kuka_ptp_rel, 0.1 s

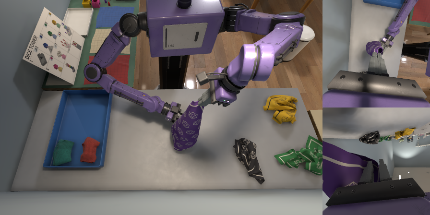R joints 43 51 101 114 17 -2 -144, 462 15 924, 41 89 -17, -91 42 0, 20. L joints 122 17 86 65 93 113 -81, 524 1 1254, -4 -34 -94, -99 13 -1, 2. Torso joints 774. Base. Camera 766 -151 1757, -42 2 -91, 8 100 -1

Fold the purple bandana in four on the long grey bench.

R: PTP_REL {A1 0.00, A2 -0.08, A3 0.16, A4 -0.25, A5 0.01, A6 0.01, A7 0.09}
R: GRIP(9.8)
L: GRIP(1.3)
